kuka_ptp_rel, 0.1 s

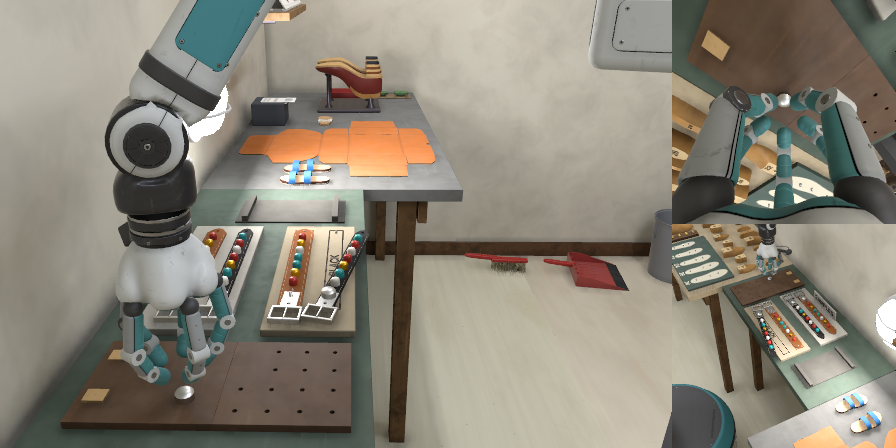R joints -42 73 72 0 35 -149, 519 419 54, 0 0 -100, -98 -20 0, 33, tips 0 -24 147, 23 -7 147, 14 20 147, -14 20 146, -23 -7 147. Torso joints 867. Base. Camera 134 798 437, 41 -82 -40, -90 -44 -1

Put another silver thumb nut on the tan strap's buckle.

PTP_REL {A1 -0.03, A2 0.04, A3 -0.05, A4 0.00, A5 0.01, A6 0.03}
GRIP(33.1)
